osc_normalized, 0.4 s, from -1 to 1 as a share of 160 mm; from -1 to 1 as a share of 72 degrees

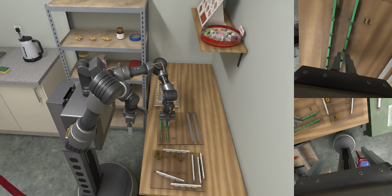R 289 -40 331, 0 0 -100, 0 -100 0, 110. L 486 249 43, -1 0 -100, 99 12 -1, 15. Base. Camera 482 -855 1268, -10 75 -66, 99 12 -1

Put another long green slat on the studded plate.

[0.000, 0.000, 0.000, 0.000, 0.000, 0.000, -1.00, 0.004, 0.000, -0.054, 0.000, 0.000, 0.000, 0.72, 0.000, 0.000, 0.000]
